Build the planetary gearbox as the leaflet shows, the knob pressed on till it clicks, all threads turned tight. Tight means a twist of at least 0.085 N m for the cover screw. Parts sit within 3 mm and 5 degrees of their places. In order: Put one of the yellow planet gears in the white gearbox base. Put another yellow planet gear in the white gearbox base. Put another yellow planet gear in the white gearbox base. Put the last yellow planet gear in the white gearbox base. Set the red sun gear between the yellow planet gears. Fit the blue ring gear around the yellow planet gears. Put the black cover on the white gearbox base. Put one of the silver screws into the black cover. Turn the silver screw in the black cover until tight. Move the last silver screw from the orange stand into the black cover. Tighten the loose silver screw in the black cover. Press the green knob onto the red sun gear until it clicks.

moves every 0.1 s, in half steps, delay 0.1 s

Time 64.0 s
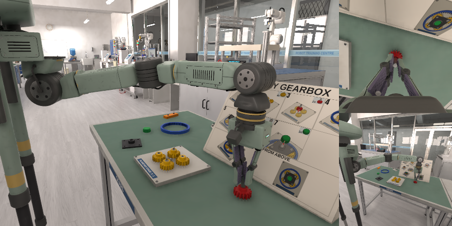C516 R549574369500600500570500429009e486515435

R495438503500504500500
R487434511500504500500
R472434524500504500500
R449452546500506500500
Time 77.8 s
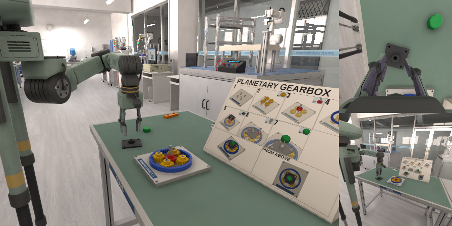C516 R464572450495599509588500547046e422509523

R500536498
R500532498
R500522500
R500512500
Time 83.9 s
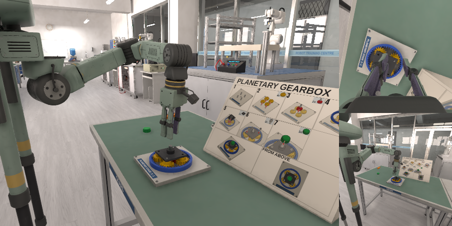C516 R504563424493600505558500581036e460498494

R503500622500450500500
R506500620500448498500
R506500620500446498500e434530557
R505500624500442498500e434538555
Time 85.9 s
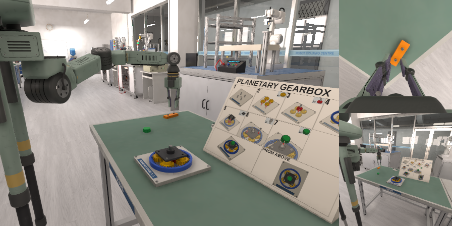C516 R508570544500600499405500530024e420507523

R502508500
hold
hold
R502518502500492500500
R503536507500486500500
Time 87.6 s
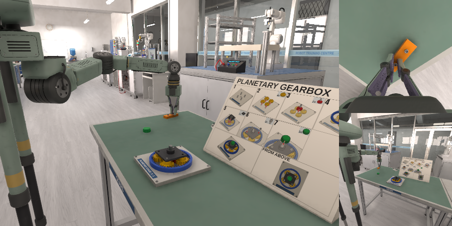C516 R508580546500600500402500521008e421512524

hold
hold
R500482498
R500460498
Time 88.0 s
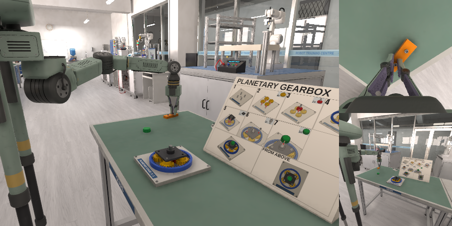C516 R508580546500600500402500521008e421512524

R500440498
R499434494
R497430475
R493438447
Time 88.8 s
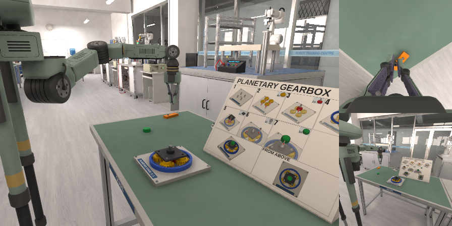C516 R507560529500600501402500520007e417499521

R485500376498498502500e497514505
R487502376498496502500
R486502378e515498495
R485500376e525516499
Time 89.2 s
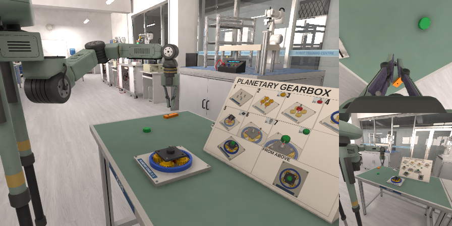C516 R504560503500600501402500517007e415499521

R486500378498498502500e534512495
R487500374498496502500e542496487
R487500376498496500500e545488481
R486500378498496500500e557512484
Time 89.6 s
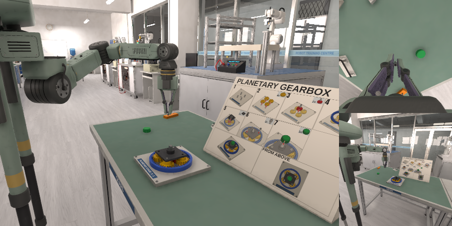C516 R501560476500600500401500515007e422499520

R486500378e566516480
R488500380500498500500e569498468
R486500378500498500500
R485500376498496500500
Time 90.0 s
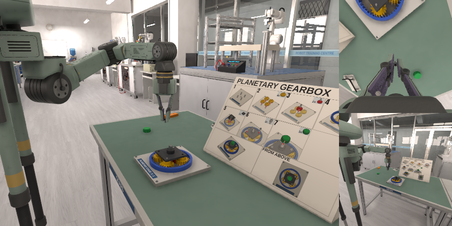C516 R498560450500600501401500513007e435499515

R487500376
R486502380498498502500
R488512391
R491524406498498500500e560502442
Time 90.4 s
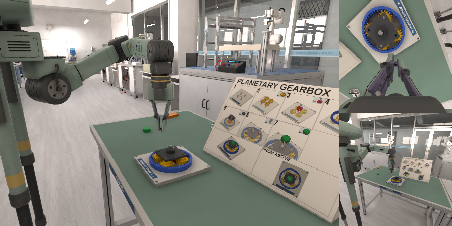C516 R495560424500600501401500511007e451494502

R493534441
R496536472
R499522496
hold
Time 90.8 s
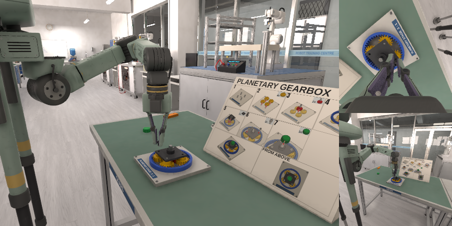C516 R493567410500600500401500510007e460495494

hold
hold
R502502500500496500500
R502504500500494500500
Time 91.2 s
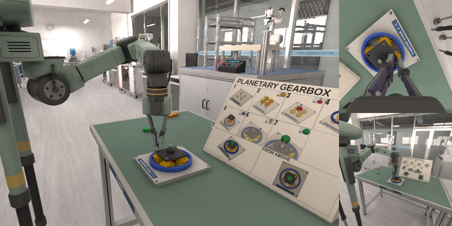C516 R493568410500600500401500510007e460496494

R502510500
R500516500
R500520500
R500518500
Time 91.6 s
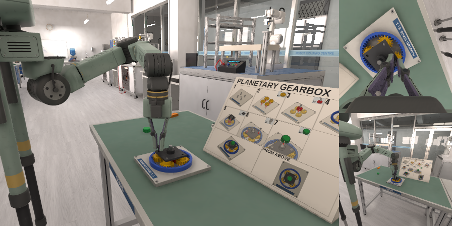C516 R493570410500600500400500508007e460497494

hold
hold
hold
R500500502500548500500
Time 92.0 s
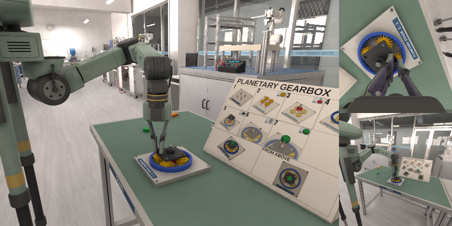C516 R493572410500600500400500508007e461497494

R495500503500598500500
R495500503500620500500
R497500505500620500500e508542512
R497500505500624500500
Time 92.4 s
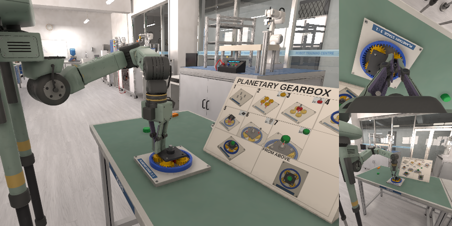C516 R492572410500600500427500569007e462502495

R499500506500620500500
R501500506500620500500
R503500507500622500500
R503500507498622500500
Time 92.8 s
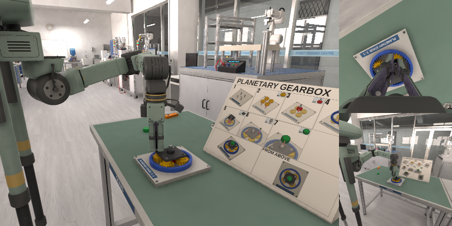C516 R492572412500600500507500600007e463509497

R505500505498622500500
R505500505500622500500e503530505
R505500503500622498500
R506500501500620498500
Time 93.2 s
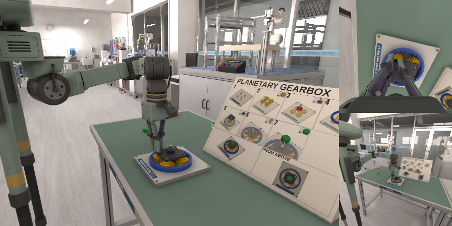C516 R492572413500600500582500557007e463516498

R506500501500622500500
R506500499500624500500
R507500497498622500500e507530495
R507500497498620500500
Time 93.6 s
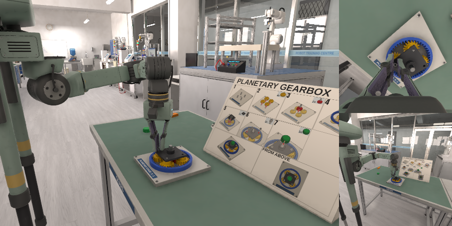C516 R494572413500600500596500471007e464520498

R505500495500624500500
R503500495500624500500
R503500495500620500500e500482498
R501500494500622500500
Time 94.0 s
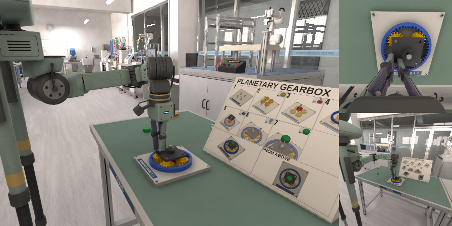C516 R495572412500600500537500407007e466525497

R499500494500614500510
R498500498500572500509
R500500500
hold
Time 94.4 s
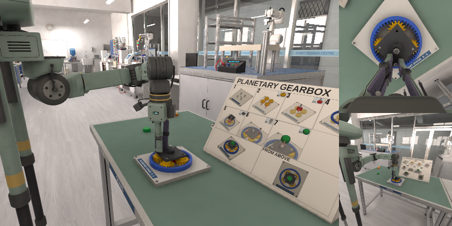C516 R495572411500600500473500404017e466523496

hold
hold
R500500502500452500500
R499500504500404500500
R497500505500384500500
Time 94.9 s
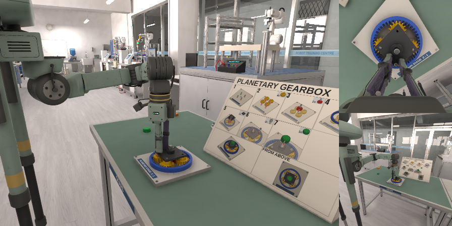C516 R495572411500600500485500401017e466523496

R497500505500384500500
R497498505500380500500
R497498505500382500500
R495500505500382500500
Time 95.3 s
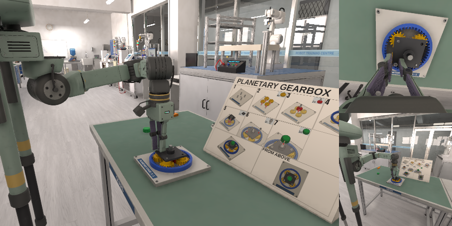C516 R494572413500600500565500424017e464518497

R493500503500382500500
R494500501500382500500e493482505
R494500499500382500500
R494500499500382500500
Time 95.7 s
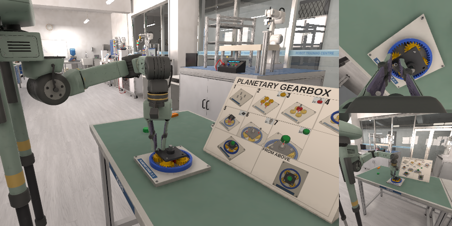C516 R493572413500600500600500500017e463513498

R494500499500384500500
R497500495500382500500
R497500495500382500500
R497498495500380500500
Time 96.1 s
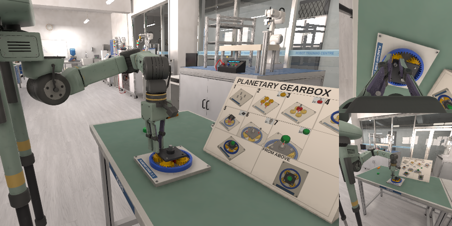C516 R492572413500600500565500576017e461507497

R497498493500380500500
R499500494500382500500e498476491
R501500494500384500500e505506497
R503500495500382500500
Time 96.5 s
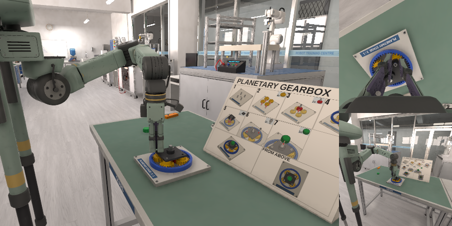C516 R491572411500600500484500599017e460500495

R505500495500390500483e503496495
R505500495500428500500e504504499
R502500498500472500500
R500500500
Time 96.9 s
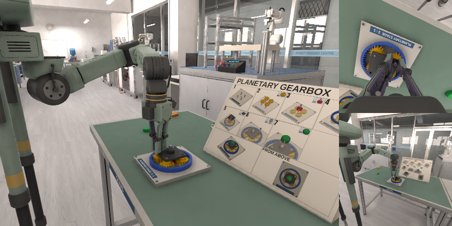C516 R492572410500600500423500563012e461500495

hold
hold
hold
hold
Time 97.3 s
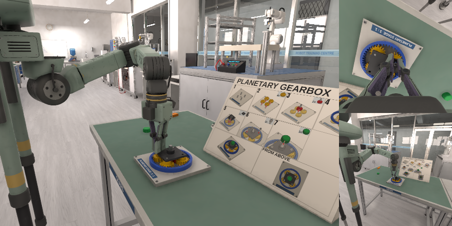C516 R492572410500600500421500561008e461500495

R500500500498508500500
R500500502498548500500
R497500503500592500500
R497500503500612500500
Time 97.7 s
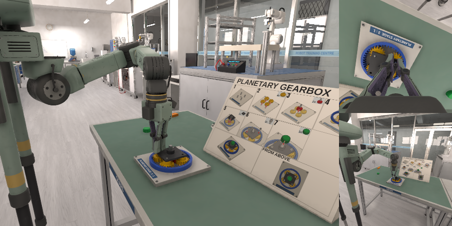C516 R492572411500600500431500572007e461502495

R499500506500616500500
R501500506500616500500e504536511
R501500506500616500500
R503500505498618500500
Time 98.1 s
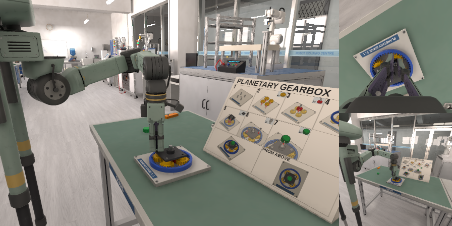C516 R492572412500600500508500600007e462508497

R503500505498618500500
R505500505500618500500
R505500503500616500500
R506500501500618500500
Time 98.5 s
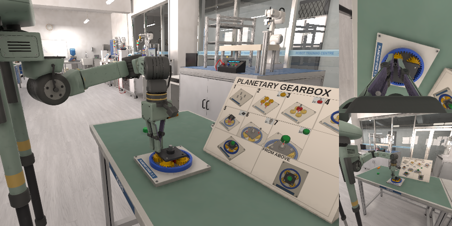C516 R492572413500600500581500559007e463514498

R506500501500618500500e506530499
R506500499498618500500
R507500497498620500500
R507500497500620498500
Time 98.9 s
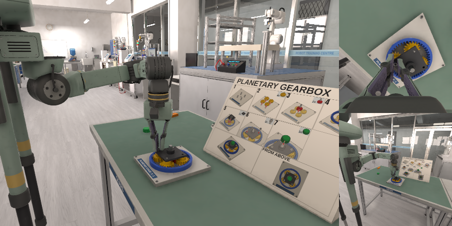C516 R494572413499600500597501477007e464520498

R505500495500620498500
R505500495500618500500
R503500495498616500500
R501500494498620500500e503494497
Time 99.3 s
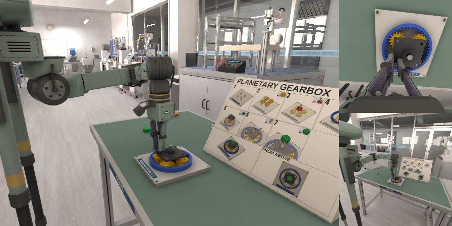C516 R494572412500600500546500411007e466523497

R501500494500612500510e500480498
R501500496500568500500
R500500498500524500500
hold
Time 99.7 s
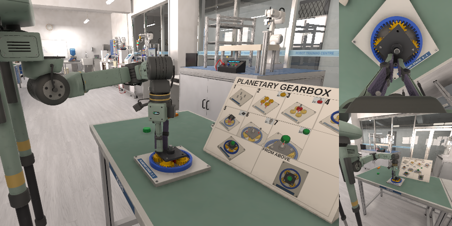C516 R495572411500600500475500403013e466522496

hold
hold
hold
R499500504500454500500
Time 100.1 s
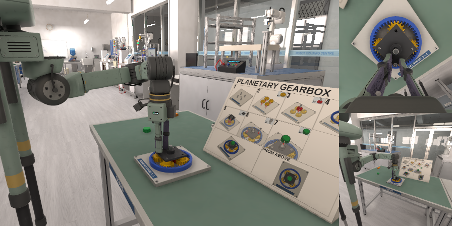C516 R495572411500600500473500404018e466522496

R499500506500406500500
R499500506500384500500
R499500506500386500500
R497500505500384500500
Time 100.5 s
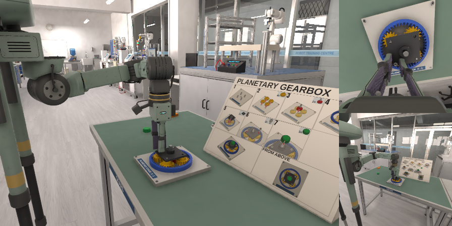C516 R494572412500600500537500407018e465519497

R497500505500384500500
R495500505500382500500e493484505
R495500503500384500500
R494500501500384500500
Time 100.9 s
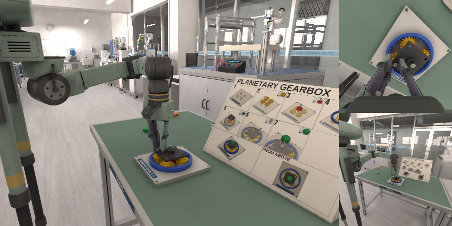C516 R494572413500600500594500467018e463514498

R494500501500384500500
R494500499500384500500
R495500497500382500500
R495500497500384500500
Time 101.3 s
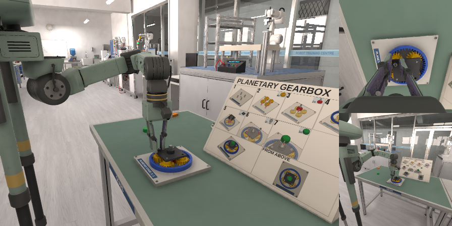C516 R492572413500600500587500550018e462509498

R497500497500384500500
R497500495498382500500
R497500493498382500500
R499500494500382500500e505502495
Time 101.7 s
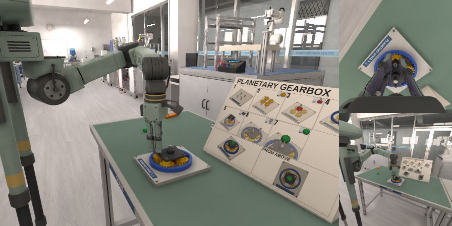C516 R491572412500600500519500598018e460501496

R501498494500386502500
R503500495500384502500e505504495
R505500495500392500482e507508495
R503500495500432500500
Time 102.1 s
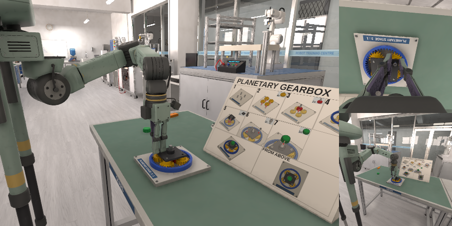C516 R492572411500600500439500579018e461500495

R502500498500476500500
R500500500
hold
hold
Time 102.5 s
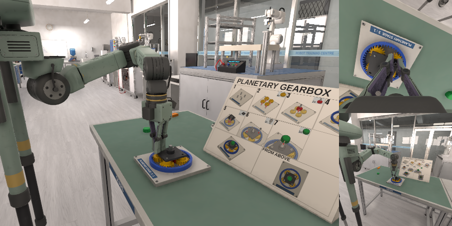C516 R492572410500600500424500565008e461501495

hold
hold
R500500500500508500500
R500500502500548500500
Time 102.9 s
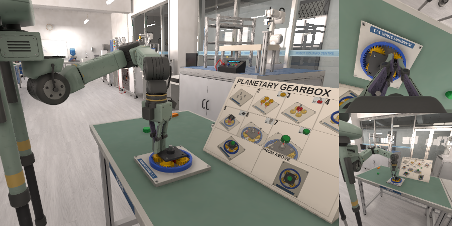C516 R492572410500600500425500566008e461501495

R497500503500590500500e504532509
R499500506500610500500
R499500506500616500500
R501500506500616500500
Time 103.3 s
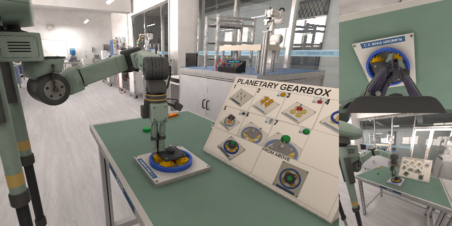C516 R492572411500600500480500598007e462506496

R501500506500616500500
R503500507500616500500
R503500505500616500500
R505500505498618500500
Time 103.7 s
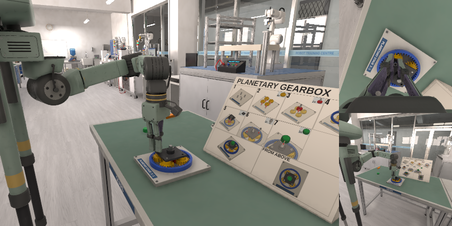C516 R492572412500600500560500580007e463512498

R505500503498618500500e503530503
R506500501500616500500
R506500501500618498500
R506500499500616498500
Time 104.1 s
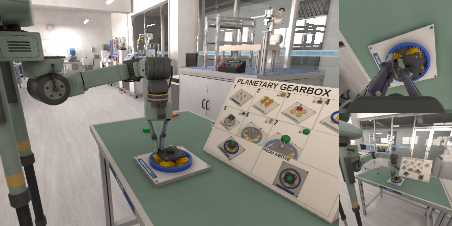C516 R493572413500600500600500506007e464518498

R506500499500614500500
R507500497500616500500e507524495
R505502497500618500500
R505502495500616500500
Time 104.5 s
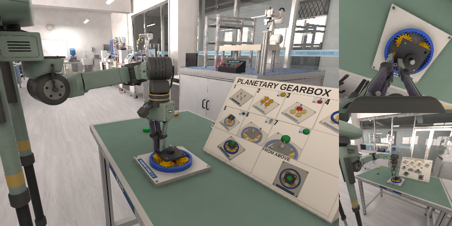C516 R494572413500600500570500429007e465522497

R503502495500614500500
R503502495498616500500e500490498
R501500494498612500510
R501500496500570500500e500492502
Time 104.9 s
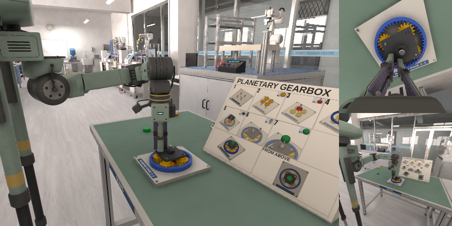C516 R495572411500600500493500400007e466523496

R500500498500524500500
R500502500
hold
hold
hold
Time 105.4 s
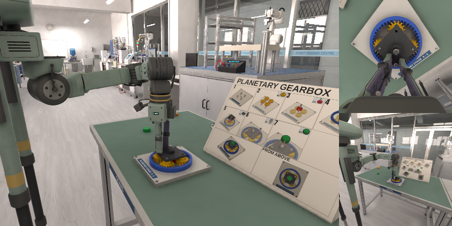C516 R495572411500600500473500404018e466523496

R500500502500454500500
R497500503500406500500
R497500505500386500500
R498498508500382500500
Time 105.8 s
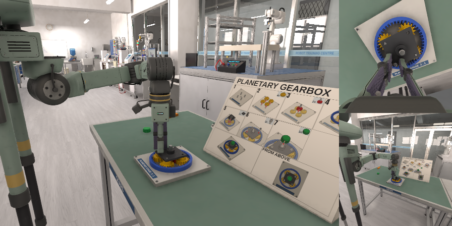C516 R494573412500600500516500401018e465521497

R499500506500384500500
R495500505500386500500
R493500503500384500500
R495500503500384500500
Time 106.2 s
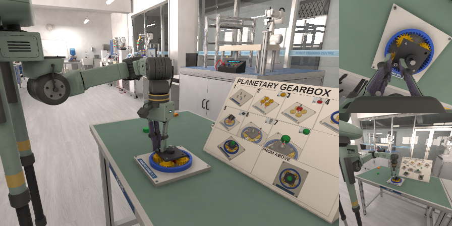C516 R494572413500600500585500447018e463516498

R496500501500382500500
R494500501500384500500
R494498499500384500500
R494498499500382500500e495476497
